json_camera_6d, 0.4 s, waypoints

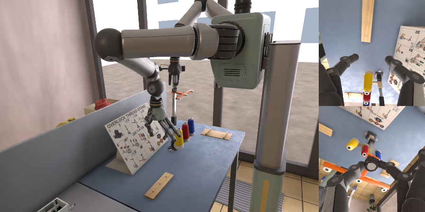R 89 -104 1211, 1 93 36, -1 -36 93, 22, tips 0 -21 145, 23 92 137, 0 18 146, -23 91 138. L -6 139 988, 5 95 32, -85 -13 50, 54, tips 0 37 145, 23 -102 129, 0 -35 147, -23 -103 129. Base. Camera 701, -5 -94 -33
{"right": {"position": [0.089, -0.104, 1.211], "rotation": [-1.000, 0.015, -0.004, -0.009, -0.357, 0.934], "gripper": 0.022, "thumb": [0.000, -0.021, 0.145], "index": [0.023, 0.092, 0.137], "middle": [0.000, 0.018, 0.146], "ring": [-0.023, 0.091, 0.138]}, "left": {"position": [-0.006, 0.139, 0.988], "rotation": [-0.517, 0.300, -0.802, -0.855, -0.127, 0.503], "gripper": 0.054, "thumb": [0.000, 0.037, 0.145], "index": [0.023, -0.102, 0.129], "middle": [0.000, -0.035, 0.147], "ring": [-0.023, -0.103, 0.129]}, "base": [0.000, 0.000, 0.000]}

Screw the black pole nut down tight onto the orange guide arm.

{"right": {"position": [0.089, -0.104, 1.211], "rotation": [-0.646, -0.269, 0.714, 0.763, -0.238, 0.601], "gripper": 0.007, "thumb": [0.000, -0.009, 0.141], "index": [0.023, 0.081, 0.144], "middle": [0.000, -0.002, 0.138], "ring": [-0.023, 0.085, 0.142]}, "left": {"position": [-0.006, 0.139, 0.988], "rotation": [-0.517, 0.301, -0.801, -0.855, -0.127, 0.504], "gripper": 0.054, "thumb": [0.000, 0.037, 0.145], "index": [0.023, -0.103, 0.130], "middle": [0.000, -0.035, 0.147], "ring": [-0.023, -0.103, 0.129]}, "base": [0.000, 0.000, 0.000]}
